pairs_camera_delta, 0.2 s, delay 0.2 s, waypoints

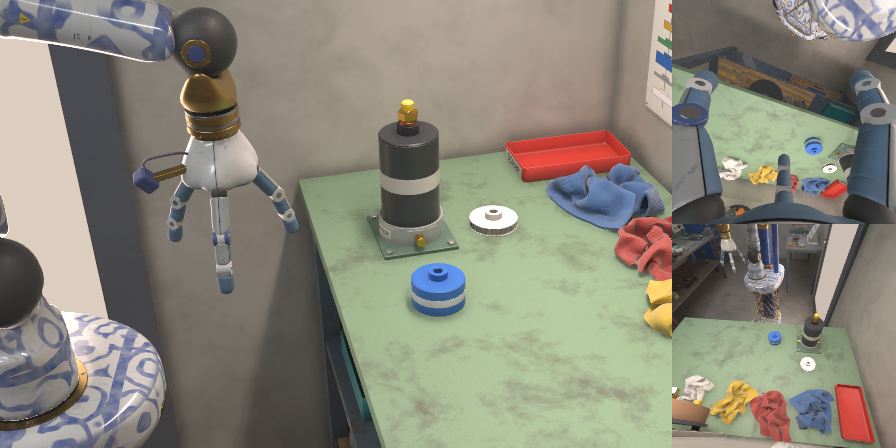R -126 25 1157, 6 87 49, -3 -49 87, 142, tips 0 -82 147, 71 41 147, -71 41 147. Base. Camera 926, -7 -87 -49

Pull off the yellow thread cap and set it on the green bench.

position x=-1 y=-15 z=-9
